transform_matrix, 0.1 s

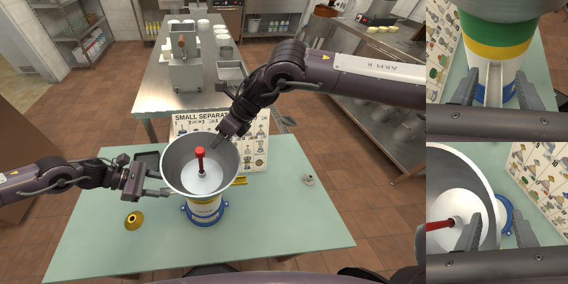R 483 -51 322, 7 46 -88, 80 -55 -23, 40. L 399 122 214, 0 -86 -50, -100 0 0, 48. Base. Camera 133 -6 718, 66 -6 -75, -9 -100 0
right matrix: 0.592 0.803 0.069 0.483 0.694 -0.551 0.463 -0.051 0.410 -0.226 -0.884 0.322; gripper: 0.040
left matrix: 0.000 -1.000 0.002 0.399 -0.503 -0.002 -0.864 0.122 0.864 -0.001 -0.503 0.214; gripper: 0.048
base: 0.000 0.000 0.000

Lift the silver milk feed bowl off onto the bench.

right matrix: 0.591 0.803 0.070 0.482 0.694 -0.551 0.464 -0.051 0.411 -0.226 -0.883 0.322; gripper: 0.000
